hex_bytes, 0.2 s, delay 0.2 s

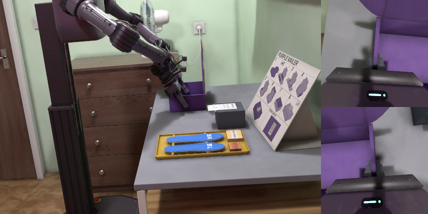R 68 533 1781, 50 87 -4, -7 -1 -100, 9. L 87 535 2040, 50 86 -3, -6 0 -100, 10. Base. Camera 567, -3 29 96, 100 9 0

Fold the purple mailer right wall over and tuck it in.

7C780283E801807800EC37CA802839801807800EBF800800800
